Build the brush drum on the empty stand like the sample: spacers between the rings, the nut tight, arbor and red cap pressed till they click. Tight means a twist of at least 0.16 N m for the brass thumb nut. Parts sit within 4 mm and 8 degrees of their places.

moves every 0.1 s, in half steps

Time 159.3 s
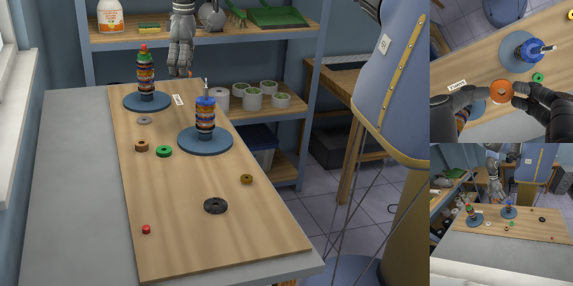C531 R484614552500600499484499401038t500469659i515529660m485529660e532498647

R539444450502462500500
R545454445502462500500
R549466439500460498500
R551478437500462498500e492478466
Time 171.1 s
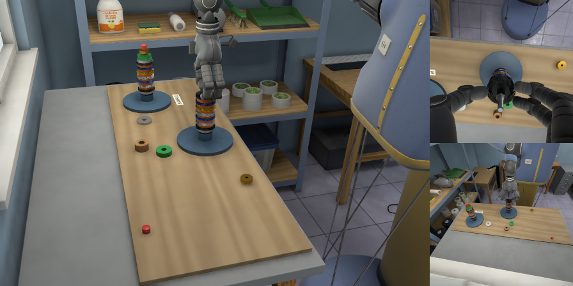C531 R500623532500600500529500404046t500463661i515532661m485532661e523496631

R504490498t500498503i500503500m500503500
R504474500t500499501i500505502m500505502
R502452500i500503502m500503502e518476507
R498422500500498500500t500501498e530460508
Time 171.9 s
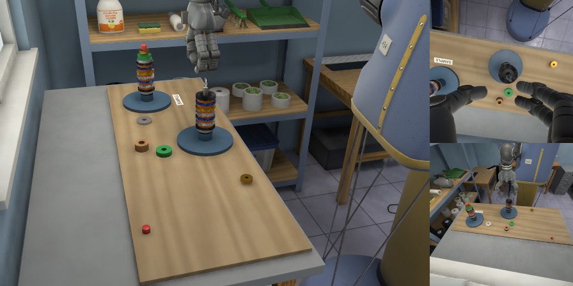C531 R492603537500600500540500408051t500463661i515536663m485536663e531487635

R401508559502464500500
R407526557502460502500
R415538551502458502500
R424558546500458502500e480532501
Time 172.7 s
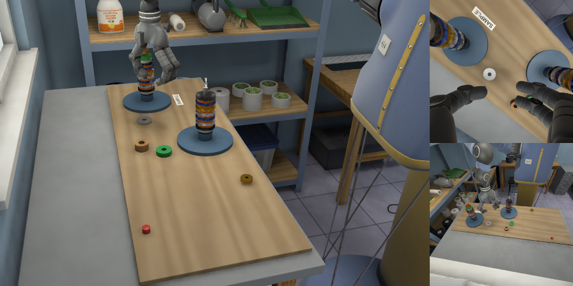C531 R459625556501600500583499444051t500463661i515536663m485536663e523501637

R459606524500464502500e460590510
R465606520500468504500e464592510
R475602515500474504500e468586506
R486584509500484502500e476574507
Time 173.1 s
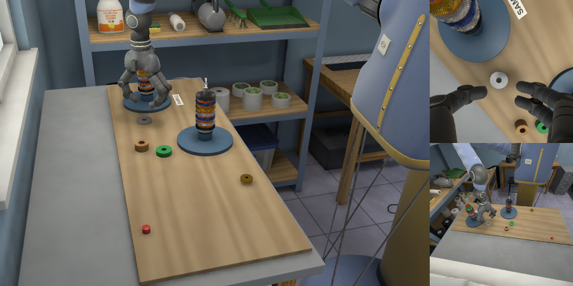C531 R451647561501600500593499464051t500463661i515536663m485536663e516517638

R496560502500494502500e483568511
R500534500e491550511
R502514498
hold
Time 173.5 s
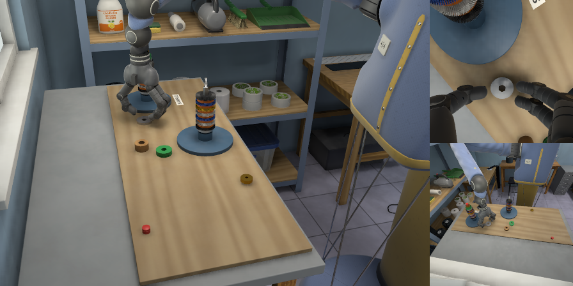C531 R450656562500600500594500466051t500463661i515536663m485536663e514526640

R504498496
hold
hold
hold
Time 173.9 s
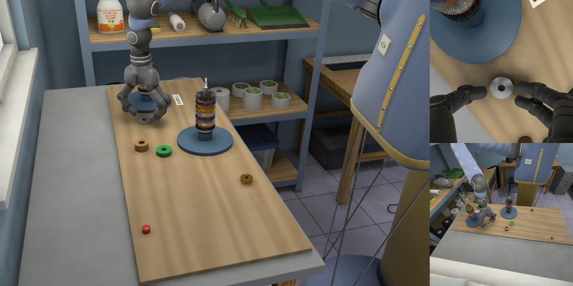C531 R450657562500600500594500466051t500463661i515536663m485536663e514527640

R502510500t500505498i500495498m500495498
R502522500
R502522500i500496498
R502512498i500497499m500497499
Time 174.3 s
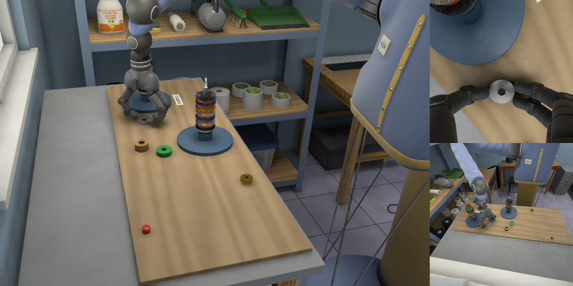C531 R450661562500600500594500466042t500467659i515532661m485532661e513529639

Ri500494499m500494499
Rt500502500
Rt500503499i500499499m500499499
Rt500506498i500500499m500499499
Ri500499499
Rm500497499
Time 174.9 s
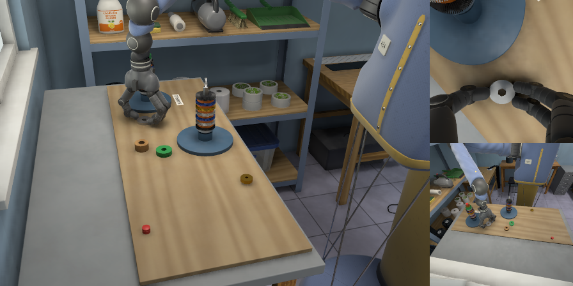C531 R450661562500600500594500466039t500469658i515530660m485531660e513529639

R502494498i500497499
R502488498
R504472498t500506498i500496498m500495498
R506454498500502500500
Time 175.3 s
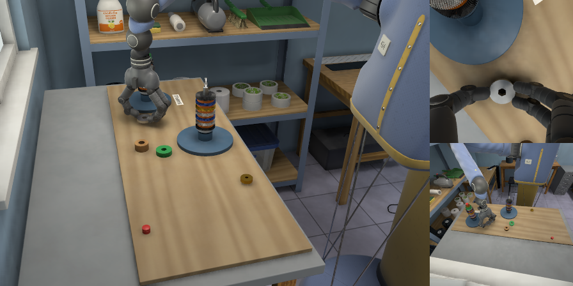C531 R450658562500600500594500466039t500469659i515530660m485531660e514528640

R514432491500510500500e512470505
R527414483500522500500t500507497i500494498m500494498e516458505
R535396478500530500500
R537392478500532500500
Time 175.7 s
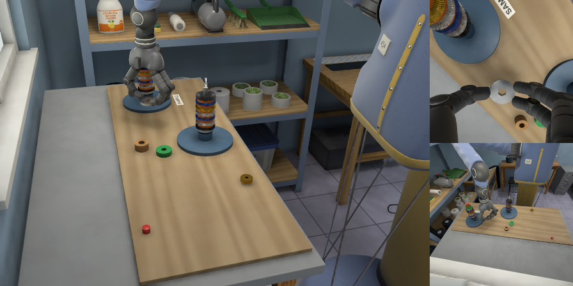C531 R455640559499600500587501452039t500469659i515530660m485531660e518520642

R539392476502532498500t500509497i500493498m500493498
R541392474502534498500e518454497
R546398469500534498500e524434491
R554402465500536498500t500510496i500492497m500491497e535406480
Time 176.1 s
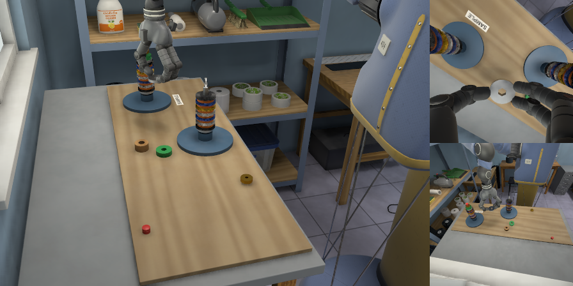C531 R464618554499600500573501432039t500469659i515530660m485531661e523509643

R568412458500538498500e535406474
R580428452500540498500e527436483
R585448447500538498500e515464489
R591466443500538498500e517456479
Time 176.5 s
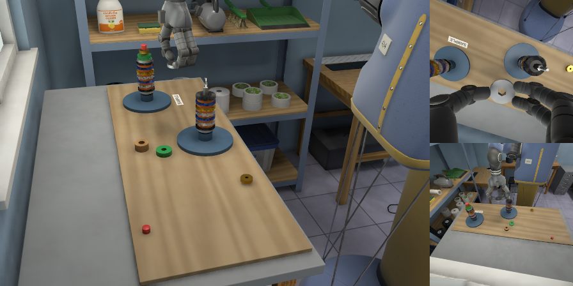C531 R480605544499600500552501414039t500469659i515530660m485531661e529493639

R593480441500534498500e513460475
R593490441500532498500e503476480
R579502450498526498500e493498486
R556512465498518496500
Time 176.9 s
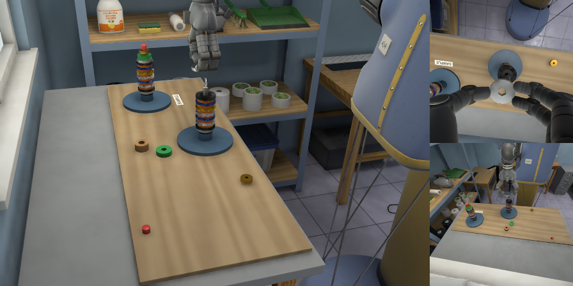C531 R497604534499600501532501405039t500469659i515530660m485531661e531486634

R533514478498510496500
R515510489
hold
hold
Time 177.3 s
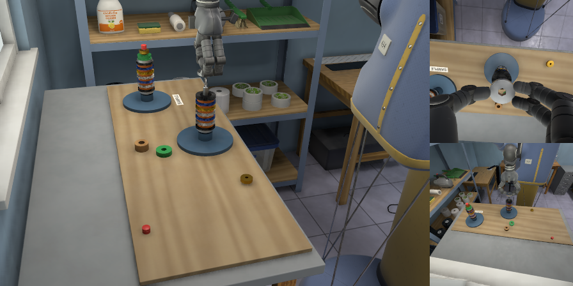C531 R500606532500600500529500404039t500469659i515530660m485531661e530487633

hold
R502516498
R500534500
R500542500
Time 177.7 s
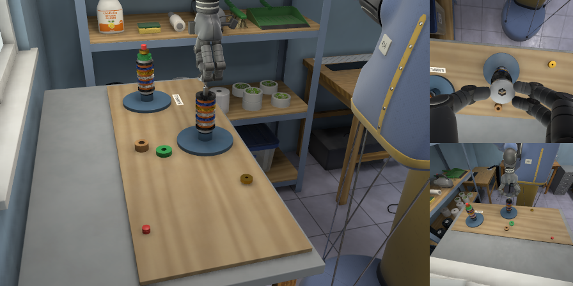C531 R500611532500600500530500404039t500469659i515530660m485531661e528490633

R502538498e486520499
R504532498
R504524498
R502524498
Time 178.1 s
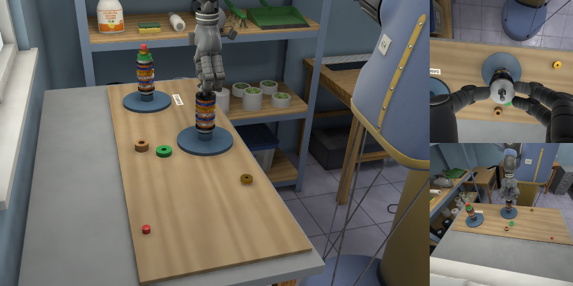C531 R500618532500600500530500404039t500469659i515530660m485531660e525493632

R502528498
R502520498
R502508498
hold
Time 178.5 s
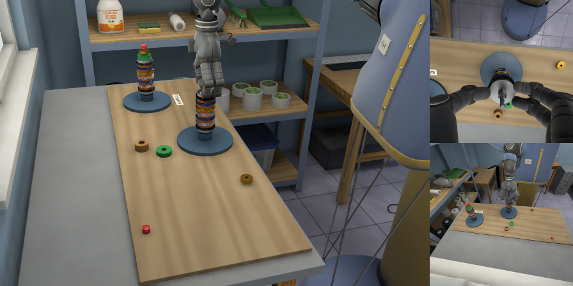C531 R500622532500600500530500404039t500469659i515530660m485531661e523496632

hold
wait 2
R502496498t500505498i500496499m500496499
Rt500499500i500499500m500499500
R502494498t500498500i500502500m500502500
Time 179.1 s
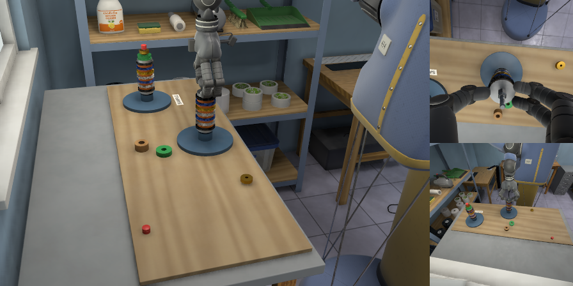C531 R500621532500600500530500404039t500469659i515530660m485531661e523496632

R502490498t500497500i500503500m500503500
R504474498t500495501i500506502m500506502
R502452498t500495502e518476505
R500422496500502500500e528462502
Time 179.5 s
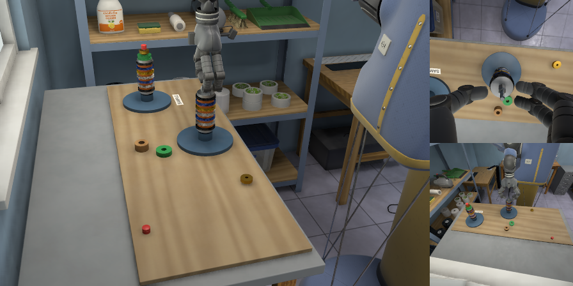C531 R500615532500600500529500404049t500464661i515535662m485536662e525493632

R491408488502504500500e528456498
R462444470502514500500e498478472
R431496454500524500500e467506448
R421550450500530500500
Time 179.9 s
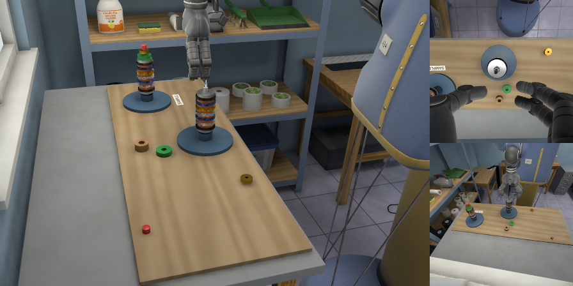C531 R490607525500600500518500402051t500463661i515536662m485536662e526488627

R428578456500530500500
R444594465500530500500e441564453
R454600468500530502500e446566459
R460604470500528504500e448572463
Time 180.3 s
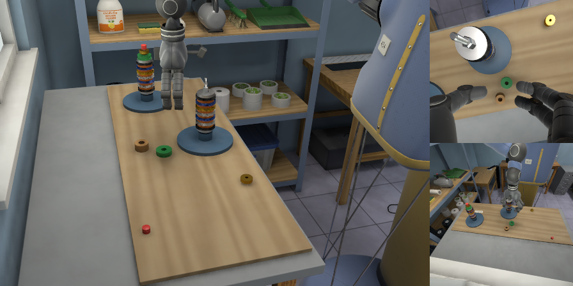C531 R478627518501600501496501400051t500463661i515536662m485536663e514499615

R463606474500528502500e450576467
R467608478498524502500e456578470
R473602481498520502500e463574476
R485584489498512502500e473560483
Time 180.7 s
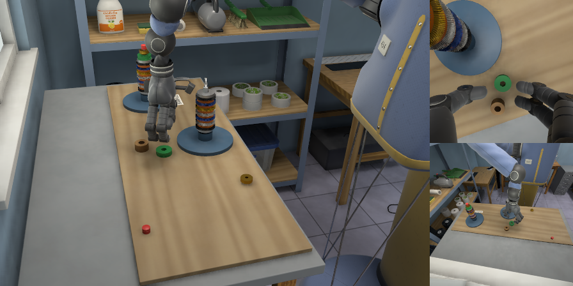C531 R472648514501600500481501402051t500463661i515536662m485536663e505513608

R494562494e482546495
R502536498
R504516498
R502502498500500502500
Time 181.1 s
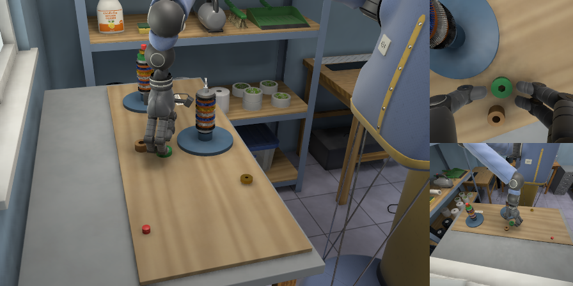C531 R471655514501600500480500402051t500463661i515536662m485536663e503519606

hold
hold
hold
R502512498t500506498i500495498m500495498
R502526498
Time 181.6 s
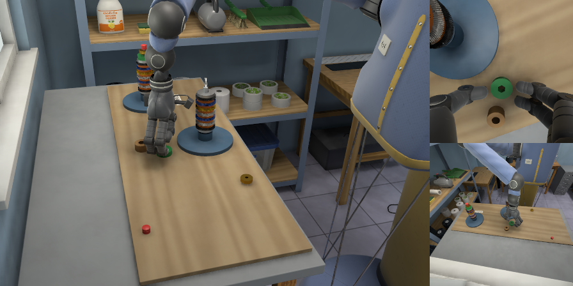C531 R471657514500600500480500402046t500465660i515534661m485534662e503520606

R502528498
R502516498t500501499i500495499m500497499
R502506498t500504499i500495499m500494499
Rt500503500i500499500
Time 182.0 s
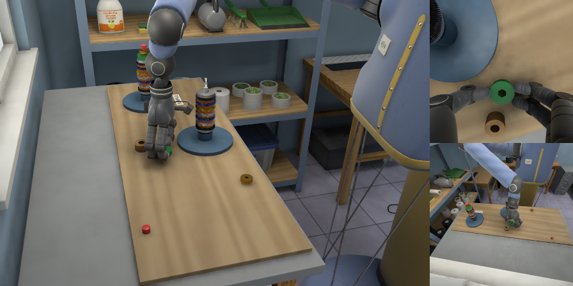C531 R471661514500600500480500402038t500469659i515529660m485529660e501523606

Rt500501500m500499500
Rt500504498i500497499m500498499
Rt500507497i500494498m500495498
Rt500510496i500492497m500492497
hold
Ri500492497
R502492498
R502486498
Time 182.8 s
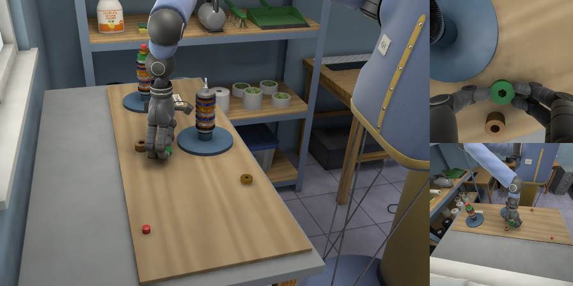C531 R471660514500600500480500402036t500470658i515529660m485529660e501523606

R504472498
R504458500
R506436502500494500500e514462507
R508414504500488500500e523444509
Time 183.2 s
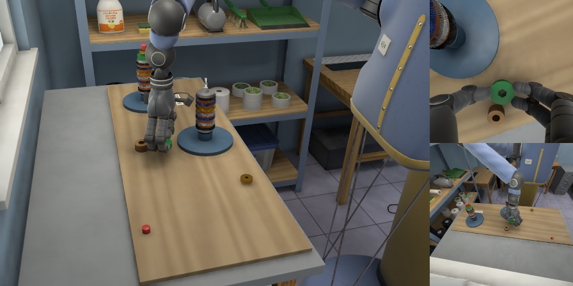C531 R471653514500600500481500402036t500470658i515529660m485529660e503518607

R510396503500482500500e529434512
R512388503502480500500e531436514
R512386505502480500500e533436514
R516388505502480500500e537434516
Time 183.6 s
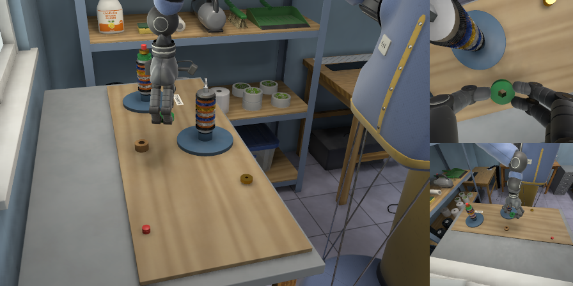C531 R473630515499600500495500400036t500470658i515529660m485529660e510503611

R527394513502478500500e539438520
R541400520500476498500e544444532
R558412533500476498500e549450545
R572432542500476500500e549462555
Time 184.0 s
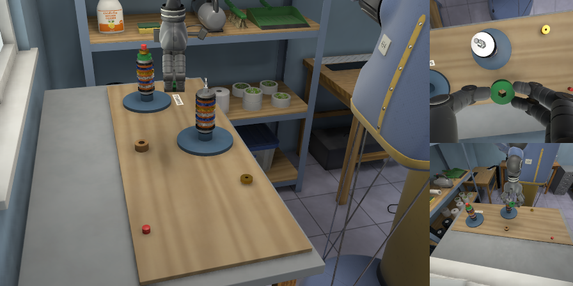C531 R481610520500600500511500401036t500470658i515529660m485529660e520490618

R581454548502476500500e547474562
R585474548502478498500e541486562
R574492542502482498500e531498552
R552508529502488498500e516506539
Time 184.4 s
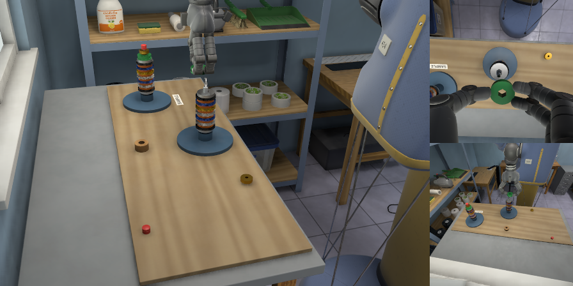C531 R497604530499600500526500404036t500470658i515529660m485529660e529486630

R531514514
R512510503
hold
hold
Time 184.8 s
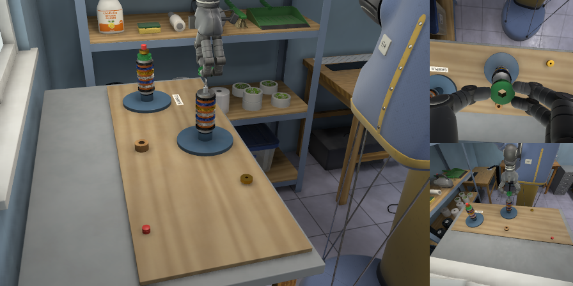C531 R500606532500600500529500404036t500470658i515529660m485529660e530487633

hold
hold
R502518500
R500538500498502500500
R500546500
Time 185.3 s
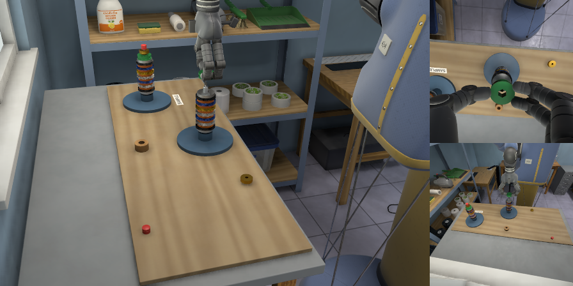C531 R500610532500600500528500404036t500470658i515529660m485529660e528490633

R502538498e486522501
R504532498
R504524496
R502518498
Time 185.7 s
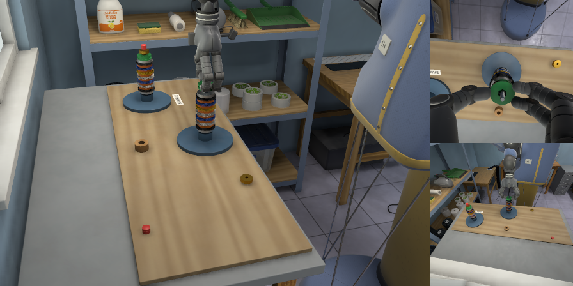C531 R500618532500600500528500404036t500470658i515529660m485529660e525493632

R502512498
hold
R504500498
hold
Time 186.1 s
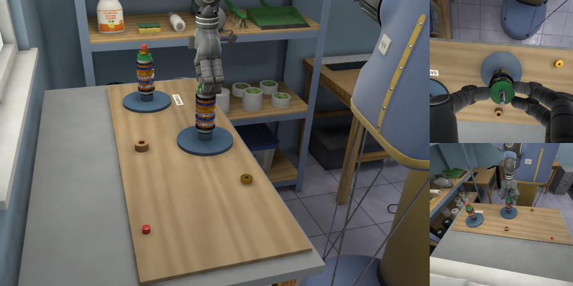C531 R500619532500600499528499404036t500470658i515529660m485529660e524495632

hold
R502496498t500504498i500496499m500496499
Rt500501500i500499500m500499500
R502494498t500498500i500501500m500501500
R502490498t500497500i500503500m500503500
R504474498t500497500i500504500m500504500
R506454496
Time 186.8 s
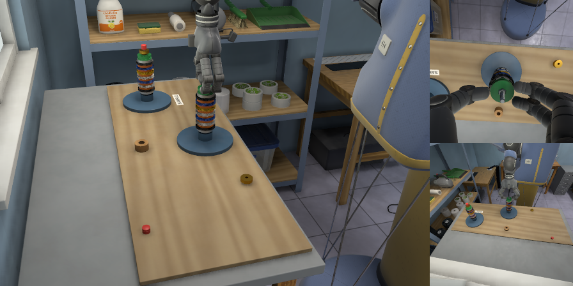C531 R500617532500600499528499404042t500467659i515532660m485532660e525494633

R509428487502496500500e524462499
R515416475502490500500t500499500e525452487
R529440446500478500500e508458462
R542474420500466500500
